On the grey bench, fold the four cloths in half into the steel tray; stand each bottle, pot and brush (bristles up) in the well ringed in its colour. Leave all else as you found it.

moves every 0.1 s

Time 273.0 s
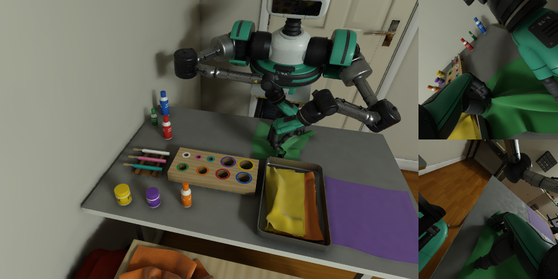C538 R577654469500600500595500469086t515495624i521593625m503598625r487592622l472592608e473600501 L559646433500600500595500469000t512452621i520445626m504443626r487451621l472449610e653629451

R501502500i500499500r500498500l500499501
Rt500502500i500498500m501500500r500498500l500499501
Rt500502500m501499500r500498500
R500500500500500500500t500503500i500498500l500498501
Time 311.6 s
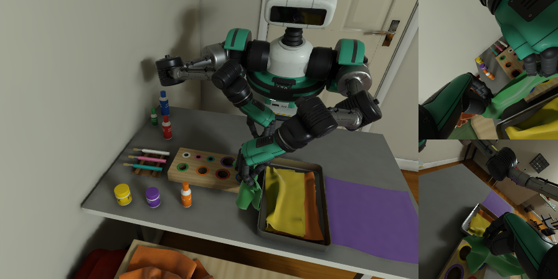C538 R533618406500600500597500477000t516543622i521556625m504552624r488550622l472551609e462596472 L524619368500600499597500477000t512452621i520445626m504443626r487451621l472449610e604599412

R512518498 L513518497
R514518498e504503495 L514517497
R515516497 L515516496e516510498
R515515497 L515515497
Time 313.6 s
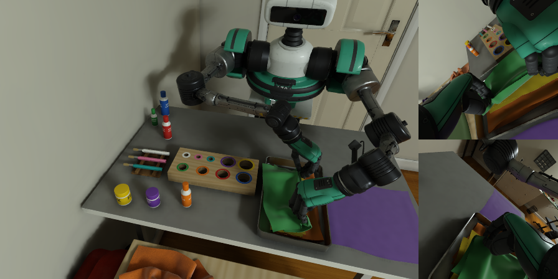C538 R569643397500600500597500477000t515543622i521556625m504552624r488550622l472551609e482603454 L560643359500600500597500477000t512452621i520445626m504443626r487451621l472449610e633617412

R512503498 L512502498
R508502499 L507502498
R504501500 L504501499
hold
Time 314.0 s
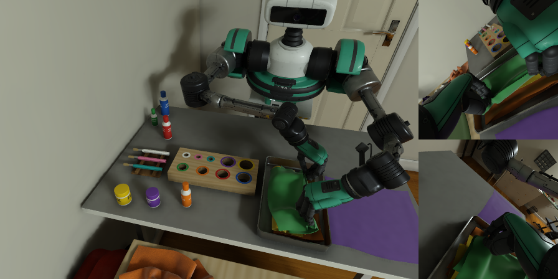C538 R573644397500600500597500477000t515543622i521556625m504552624r488550622l472551609e485604453 L564644358500600500597500477000t512452621i520445626m504443626r487451621l472449610e635618413

hold
hold
R498496501 L497496501
R495492501 L495492501e498493498
R492487501 L492487502
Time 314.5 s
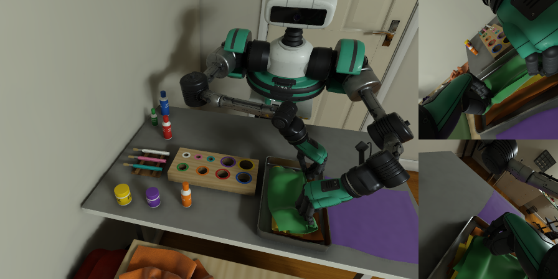C538 R572642397500600500597500477000t515543622i521556625m504552624r488550622l472551609e484603453 L563643359500600500597500477000t512452621i520445626m504443626r487451621l472449610e635617412

R490483502 L490483502
R488479503 L487480504
R486475503 L485475503
R485473503e491486504 L485473504
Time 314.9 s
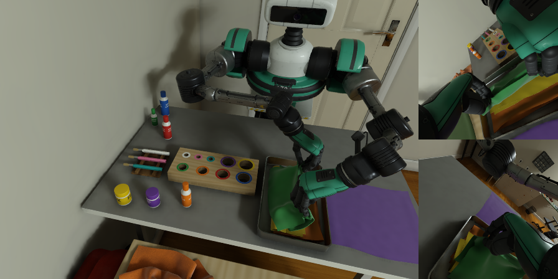C538 R567634398500600500597500477000t515543622i521556625m504552624r488550622l472551609e481600455 L558635360500600500597500477000t512452621i520445626m504443626r487451621l472449610e631613411

R486472503 L486472503501499500500
R489472503 L488473503
R493472502 L492472502500500500500
R499473500 L499473501
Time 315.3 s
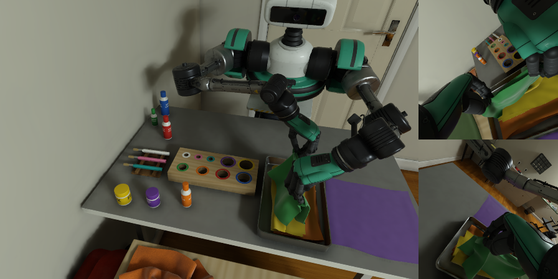C538 R563623399500600500597500477000t515543622i521556625m504552624r488550622l472551609e479595456 L553624361500600500597500477000t512452621i520445626m504443626r487451621l472449610e626607409

R506474499 L506473499
R513477497500500501500 L513476497
R519481496 L519480496
R524486495e521487489 L524487495
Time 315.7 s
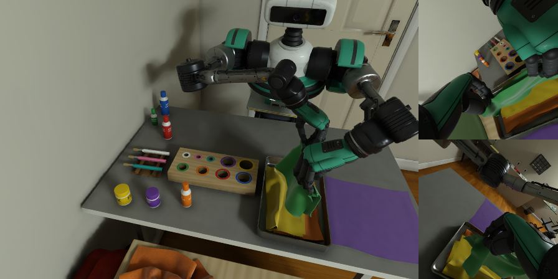C538 R567614398500600500597500477000t515543622i521556625m504552624r488550622l472551609e483590453 L558614360500600500597500477000t512452621i520445626m504443626r487451621l472449610e627602409

R527492494e521489490 L527492494
R529496494 L529496494
R529500494 L530499494
R530501494 L530502493
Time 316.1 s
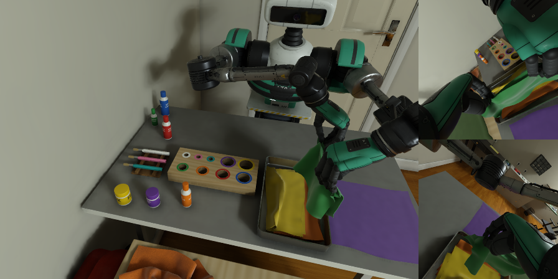C538 R578611395499600500597501477000t515543622i521556625m504552624r488550622l472551609e493587449 L569612357500600500597500477000t512452621i520445626m504443626r487451621l472449610e633602409

R529504494 L529504494
R525506495 L525507495
R520507496 L519507496
R514507497 L514506497e510500502
